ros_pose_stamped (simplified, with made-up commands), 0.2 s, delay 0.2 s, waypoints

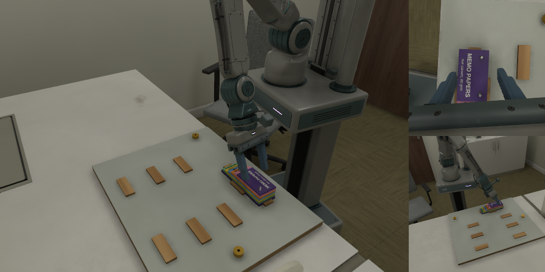R 367 317 98, -7 41 -91, 96 28 5, 65. Base. Camera 754 865 645, -33 -77 -55, -92 40 0
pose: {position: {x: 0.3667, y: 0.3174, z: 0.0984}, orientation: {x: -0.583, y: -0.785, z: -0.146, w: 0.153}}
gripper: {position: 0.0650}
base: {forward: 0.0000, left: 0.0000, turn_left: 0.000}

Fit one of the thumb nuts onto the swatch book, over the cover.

pose: {position: {x: 0.4091, y: 0.3643, z: 0.0984}, orientation: {x: -0.283, y: -0.946, z: -0.140, w: 0.069}}
gripper: {position: 0.0459}
base: {forward: -0.0002, left: 0.0000, turn_left: 0.000}
